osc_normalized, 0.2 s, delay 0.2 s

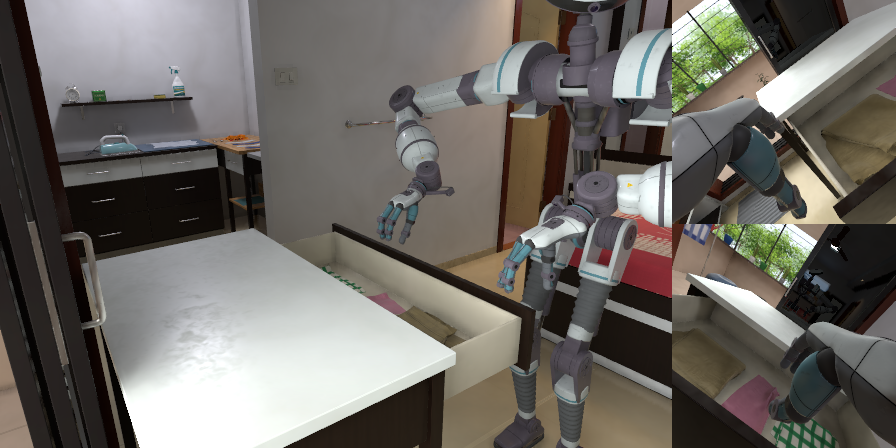R 476 -295 902, 39 6 -92, 91 14 40, 59, tips 21 19 153, 30 97 155, 6 98 154. L 495 196 929, 22 -4 -98, -96 17 -22, 115, tips 21 10 153, 30 -126 155, 6 -126 155. Base. Camera 1387 784 1394, -51 -80 -30, -84 55 -3

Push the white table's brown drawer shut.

[-0.095, -0.118, -0.004, 0.019, -0.086, -0.037, 0.17, -0.005, -0.054, 0.011, 0.000, 0.020, 0.005, 0.000, -0.011, 0.005, -0.088, 0.199, -0.038, -0.008, -0.064, -0.006, -0.93, 0.000, 0.000, 0.000, 0.000, 0.000, 0.000, 0.000, 0.000, 0.000, 0.000, 0.000, 0.000]
